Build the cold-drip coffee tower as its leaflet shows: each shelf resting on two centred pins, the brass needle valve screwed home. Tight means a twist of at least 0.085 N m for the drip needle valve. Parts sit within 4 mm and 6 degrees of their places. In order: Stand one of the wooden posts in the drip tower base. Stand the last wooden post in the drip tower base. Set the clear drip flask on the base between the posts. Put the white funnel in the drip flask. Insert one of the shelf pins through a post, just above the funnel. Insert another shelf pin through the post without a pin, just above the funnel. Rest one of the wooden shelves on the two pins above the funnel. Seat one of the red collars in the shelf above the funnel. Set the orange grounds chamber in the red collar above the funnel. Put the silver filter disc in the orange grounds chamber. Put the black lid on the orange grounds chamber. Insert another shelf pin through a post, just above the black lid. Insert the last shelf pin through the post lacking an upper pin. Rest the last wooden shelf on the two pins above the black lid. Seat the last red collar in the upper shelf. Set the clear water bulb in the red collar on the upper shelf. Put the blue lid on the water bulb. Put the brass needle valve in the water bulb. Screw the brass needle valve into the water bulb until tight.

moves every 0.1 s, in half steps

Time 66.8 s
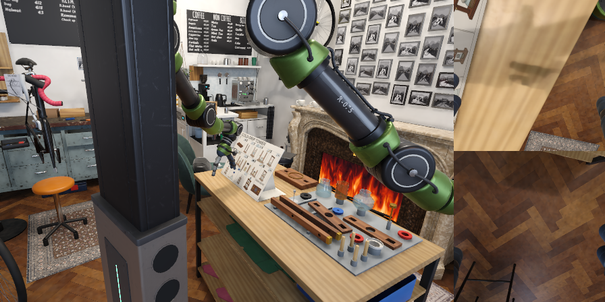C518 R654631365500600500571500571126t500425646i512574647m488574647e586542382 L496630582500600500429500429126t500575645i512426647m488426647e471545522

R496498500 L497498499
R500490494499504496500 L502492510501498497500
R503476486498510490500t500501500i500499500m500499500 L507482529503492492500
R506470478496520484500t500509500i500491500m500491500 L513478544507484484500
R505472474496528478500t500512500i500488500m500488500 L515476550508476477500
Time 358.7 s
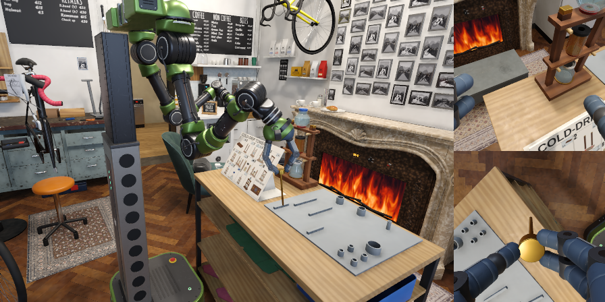C518 R541569441514598488401515507015t500483645i512516646m488516646e470571498 L530560662584554500494510401106t500562645i512439647m488439647e420568636

R552458621499462496500 L524498480543518500500
R552456621499464496500 L524498480543518500500
R552456619499464498500 L524498480543520500500
R552454619501466497500 L524498480542520498500
R554452619501468497500 L524498480542520498500
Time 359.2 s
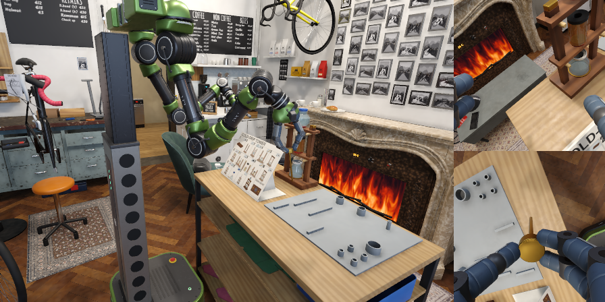C518 R553560468519598491403516481015t500483645i512516646m488516646e476570502 L536560657585552505480541411106t500562645i512439647m488439647e426566634

R554452619501468497500 L524498480542520498500
R553452617502470499500 L524498480543520500500
R551450618502470499500 L524498480543520500500
R551450618502472499500 L526498479543520500500
R551450618502474499500 L526498479542520498500
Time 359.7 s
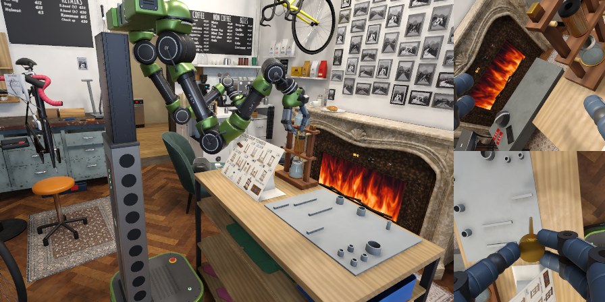C518 R565550493521598496410517459015t500483645i512516646m488516646e488566506 L542560653586550509468567433106t500562645i512439647m488439647e431565632

R551450618503474501500 L525498482542520498500
R551448618501476504500 L524498480544520498500
R549448618501476504500 L523498482544520498500
R549448618501478504500 L525498482542520498500
R549448618501480504500 L525498482542520498500
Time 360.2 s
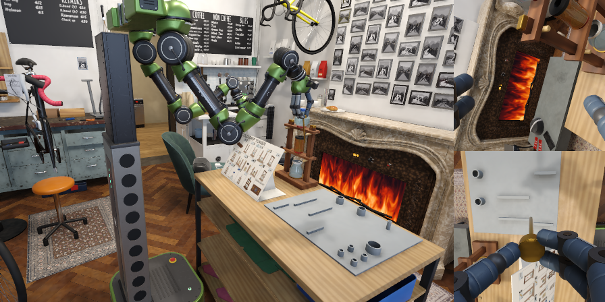C518 R577539519518598500419515444015t500483645i512516646m488516646e503558515 L549560649589545511461585464106t500562645i512439647m488439647e434564628

R547448619501480504500 L524498480542520498500
R547448619501482504500 L522498480542520498500
R545448618501482504500 L523498482543520496500
R543448620501484504500 L523498482543520496500
R542448621500484506500 L523498482543522496500
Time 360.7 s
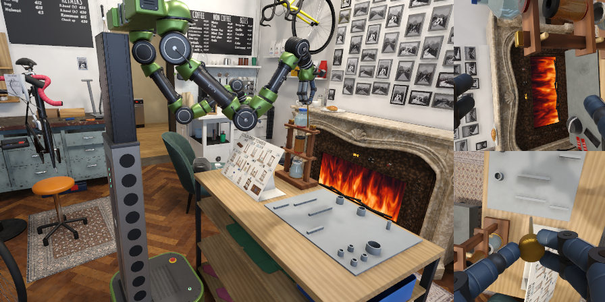C518 R587530542515599502426513434015t500483645i512516646m488516646e517546527 L554560645591541511460591495106t500562645i512439647m488439647e436563624

R542448621500486506500 L523498482542522496500
R542448621500486506500 L523498482542520496500
R541450624498488507500 L523498482542520496500
R537452625499488509500 L523500482543520496500
R535454626499490509500 L521500483543522494500
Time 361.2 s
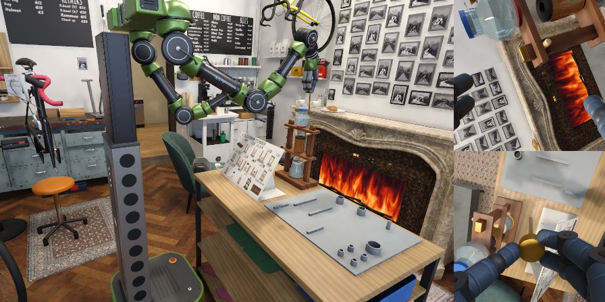C518 R598518571507600503433507426015t500483645i512516646m488516646e527529542 L561560641593535508465587534106t500562645i512439647m488439647e437563621

R533456627499492509500 L521500483543522494500
R529458628497494508500 L522500485541522495500
R526462630496494506500 L522498485540522493500
R522468631498496505500 L522498485542522492500
R518478633499498503500 L520500486542522492500
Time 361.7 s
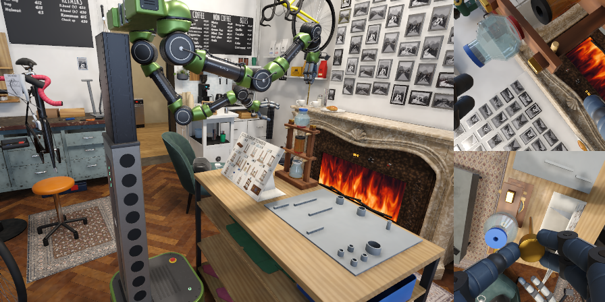C518 R604511597500600501437501423015t500483645i512516646m488516646e531507558 L566560637595530502475574562106t500562645i512439647m488439647e437563618

R513492630499498503500 L522498485542522492500
R504514608 L522498485539522491500
R499534580 L522498485539522491500
R496540545 L522500485539524491500
R498534518 L522500485541524490500
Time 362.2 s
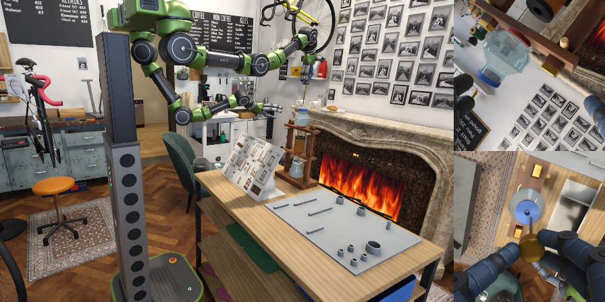C518 R607514621498600499438498422015t500483645i512516646m488516646e528494568 L572560634597524493493550586106t500562645i512439647m488439647e437563617

R497522503 L522500485541524490500
L523500487539524491500
L525502486539524489500
R495498498 L527502487539524489500
L533504487539526489500
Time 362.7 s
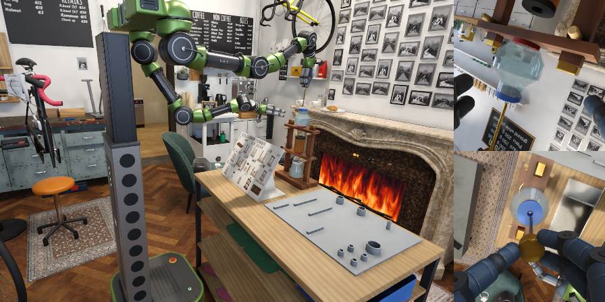C518 R607517622498600500438499422015t500483645i512516646m488516646e528496568 L579561630596521482513521597106t500562645i512439647m488439647e438563618

L541504484537526490500
L546506482529520493500
L549508483521514494500
L533506487
L515502494506504498500
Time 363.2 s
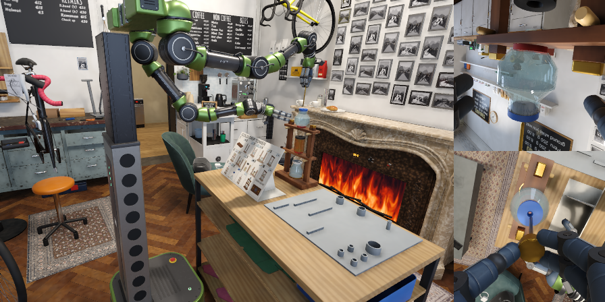C518 R607517622498600500438499422015t500483645i512516646m488516646e528496568 L589563627594521473527500596106t500562645i512439647m488439647e445558618

hold
hold
hold
hold
R494504500501500497500
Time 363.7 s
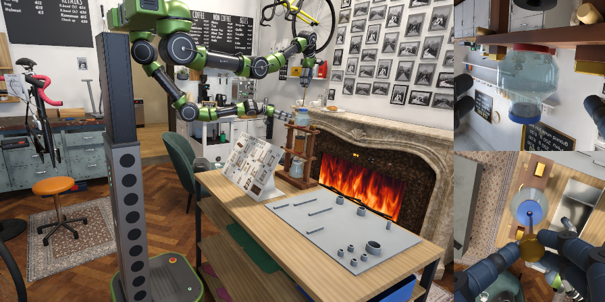C518 R607517622498600500438499422015t500483645i512516646m488516646e528496568 L589563627594521473528499596106t500562645i512439647m488439647e445558618

R493508498500500494500
R493514498
R493514498 L497498499
R494516500499500498500 L511500496
R496518500 L526502490
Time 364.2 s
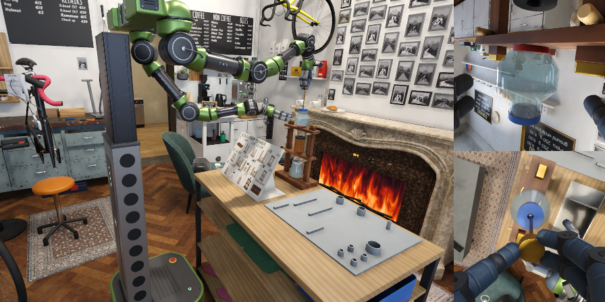C518 R607520621501600500437501422015t500483645i512516646m488516646e527501568 L590563626594521473528499596106t500562645i512439647m488439647e446557618

R496530500 L538504487498500501500
R497546499 L540504486
R496558500 L538504487
R496560500 L534504489
R494562500 L531504492
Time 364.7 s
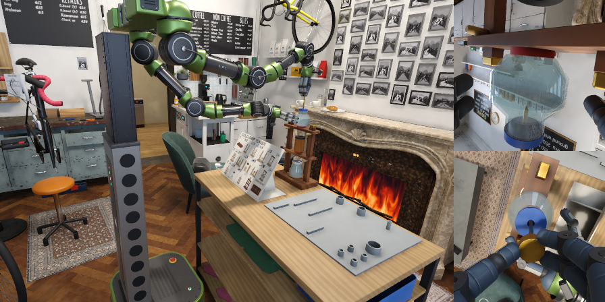C518 R607530621501600499438500422015t500483645i512516646m488516646e526508567 L599564624594521473528500596106t500562645i512439647m488439647e454550618

R494562500 L527504492
R494562500 L525504492
R496558500 L522504491t500496500i500504500m500504500
R496546500 L515502494t500495500i500505500m500505500
R496532500 L506498498502500499500t500495500i500505500m500505500
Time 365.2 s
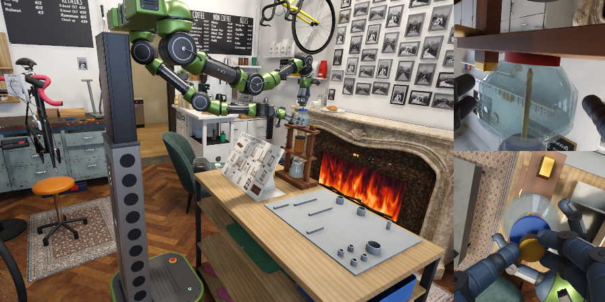C518 R607543622501600500437500422015t500483645i512516646m488516646e524515566 L605566622594521473528500596100t500560645i512442646m488442646e462542617

Lt500495500i500505500m500505500
L494494500500500500500t500495500i500505500m500505500
Lt500495500i500505500m500505500
Lt500495500i500505500m500505500
Lt500495500i500505500m500505500
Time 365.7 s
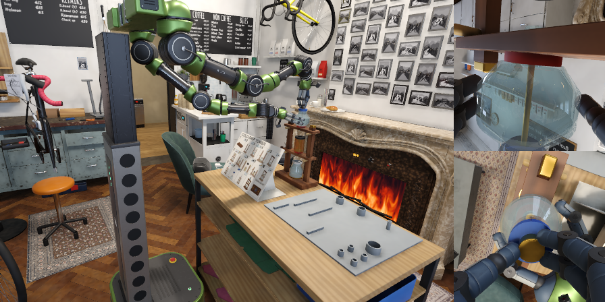C518 R607545621501600500438501422015t500483645i512516646m488516646e523516566 L606566622594521473528500596088t500553645i512448646m488448646e462541617

Lt500495500i500501500m500506500
R496500500 Lt500499500i500501500m500501500
Lt500492500i500507500m500506500
Lt500484499i500514500m500512500
Lt500478499i500518500m500517500
Lm500517500
Lt500478498i500520499m500519499
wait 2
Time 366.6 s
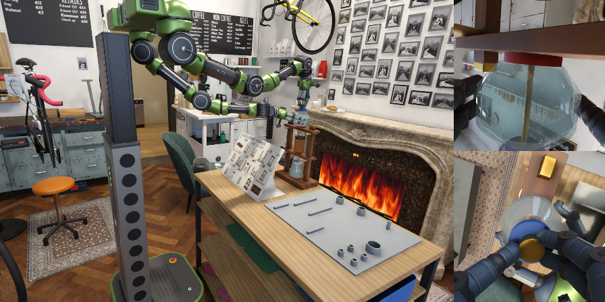C518 R607545621501600500438501422015t500483645i512515646m488516646e523516566 L606566622594521473528500596080t500548645i512450646m488451646e462541617

L492496501
hold
hold
hold
R496500500499506498500t500513495i500489496m500489496
Rt500504499i500496499m500496499
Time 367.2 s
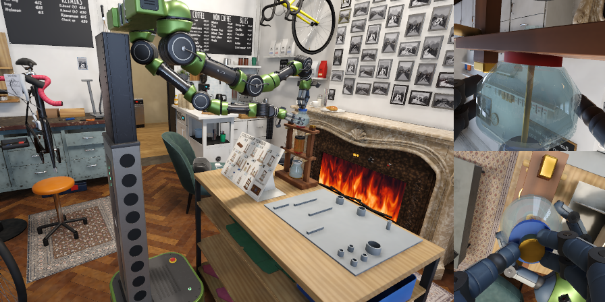C518 R607545621502600500437501422015t500483645i512516646m488516646e523516566 L606566622594521473528500596080t500548645i512450646m488451647e462542617

R496500500500474500500t500499500i500501500m500501500
R496500500500434500500t500498500i500502500m500502500
R497500499500404500500t500497500i500503500m500503500 L494494502
R496498501502398499500t500502499i500498499m500499500
R494496502504420500500t500508498i500494498m500495499
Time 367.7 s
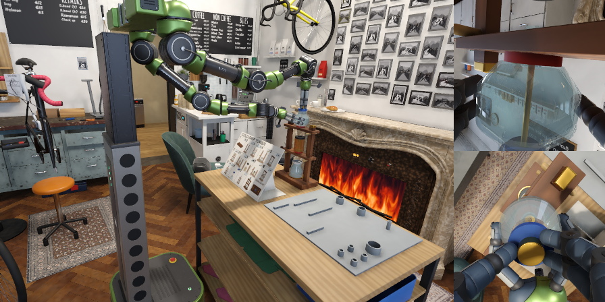C518 R606546621502600499469500405021t500480645i512518647m488519646e527510564 L606566622594521473528500596080t500548645i512450646m488451646e462542617

R493496503504452500500t500514496i500489497m500490498
R490496502502478499500t500513495m500490497
R491496499500498500500t500510496i500493498
R493496498500538500500
R496496500500580500500
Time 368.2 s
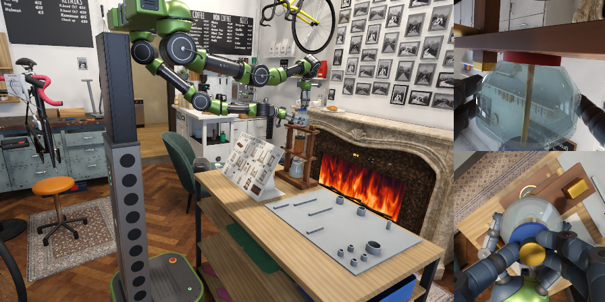C518 R607546622501600501491501400016t500483645i512515646m488518646e528506564 L606566622594521473528500596080t500548645i512450646m488451646e462542617

R496498500500610500500 L494496500
R494496502499616498500t500507498i500495499m500493498
R494496502501588497500t500502499i500498499m500497499
Rt500499500i500501500m500501500
R496498501499482498500t500498500i500502500m500502500
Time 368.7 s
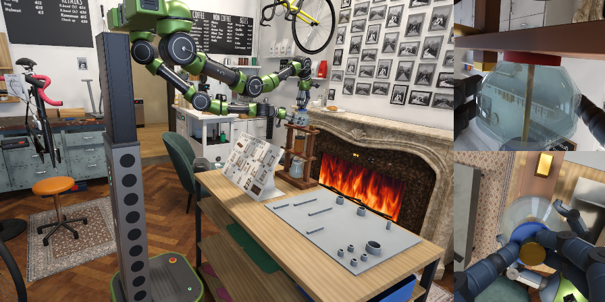C518 R606546622501600500431501428018t500482645i512515646m488519647e522517566 L606566622594521473528500596080t500548645i512450646m488452646e462542617

R496498500500428500500t500497500i500503500m500503500
R495498498500394500500t500496500i500504500m500504500
R495498498502386499500t500501500i500501500m500495500
R494494500502412499500t500505499i500496499m500495499
R494494500502446499500t500511497i500491498m500491498
